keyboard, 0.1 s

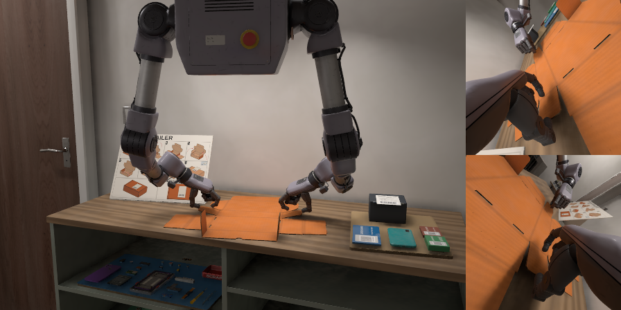R 222 475 1585, -5 95 30, -96 -13 26, 28, tips 15 15 110, 23 74 110, 5 43 74, -11 40 66, -27 37 59. L -104 475 1642, 15 95 27, -99 13 8, 27, tips 16 -16 109, 23 -73 109, 5 -43 74, -11 -40 66, -27 -38 59. Base. Camera 498, 0 17 99, 100 1 0

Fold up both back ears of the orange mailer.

R> a5 r7 x15 thumb 0 2 -1 L> d5 r7 s1 x15 thumb 0 -1 -1
